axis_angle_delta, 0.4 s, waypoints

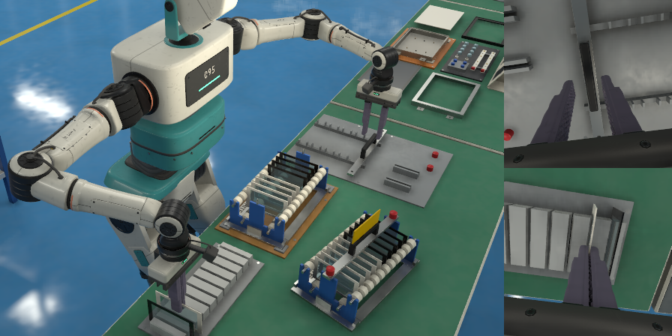R 365 -460 64, 0 0 -100, 0 -100 0, 1. L 487 414 89, 0 0 -100, -100 0 0, 37. Base. Camera 937 -1163 1116, -39 70 -60, 86 51 3

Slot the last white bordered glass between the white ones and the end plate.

right position: 0.0 1.2 9.5; gripper: 0.0
left position: 0.0 0.0 0.0; rotation: -0.46 0.86 0.20 0.1
base: 0.0 0.0 0.0
